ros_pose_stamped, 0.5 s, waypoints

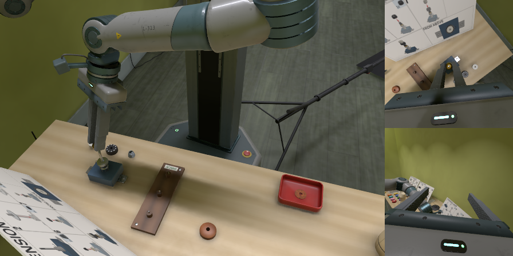R 520 -172 1388, 69 72 -7, 72 -69 0, 128. L 626 15 926, 30 -12 -95, -38 -93 0, 21. Camera 989 467 1463, -64 -34 -69, -45 89 -2
right_pose: {position: {x: 0.5201, y: -0.1722, z: 1.3883}, orientation: {x: -0.674, y: -0.285, z: -0.626, w: 0.268}}
right_gripper: {position: 0.1280}
left_pose: {position: {x: 0.6262, y: 0.0149, z: 0.9256}, orientation: {x: 0.968, y: -0.190, z: 0.161, w: 0.031}}
left_gripper: {position: 0.0214}

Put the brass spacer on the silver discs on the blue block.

right_pose: {position: {x: 0.5198, y: -0.1719, z: 1.3885}, orientation: {x: -0.674, y: -0.285, z: -0.627, w: 0.268}}
left_pose: {position: {x: 0.6262, y: 0.0150, z: 0.9193}, orientation: {x: 0.968, y: -0.190, z: 0.162, w: 0.032}}
left_gripper: {position: 0.0114}
